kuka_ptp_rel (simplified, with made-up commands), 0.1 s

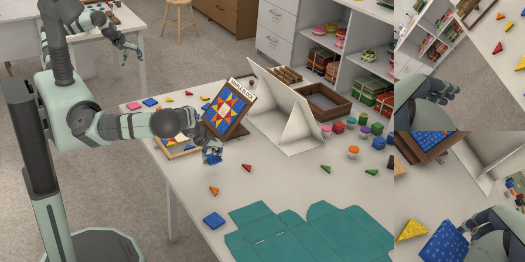R joints 128 53 38 119 43 23 -33, 501 -270 914, 1 -1 -100, 100 -2 1, 36, tips 12 6 105, 13 71 106, 5 37 55, -8 35 49. L joints 164 77 38 118 77 5 -45, 441 399 1051, -1 1 -100, -99 -17 1, 81, tips 13 10 103, 18 -89 104, 3 -89 105, -11 -90 102. Torso joints 723. Base. Camera -160 -1357 1929, 39 72 -57, 88 -48 0

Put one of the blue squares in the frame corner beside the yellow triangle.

R: PTP_REL {A1 -1.06, A2 -3.40, A3 2.11, A4 2.52, A5 2.66, A6 1.72, A7 6.58}
R: GRIP(20.6)
L: PTP_REL {A1 -0.03, A2 0.03, A3 -0.03, A4 0.03, A5 -0.04, A6 0.06, A7 0.01}
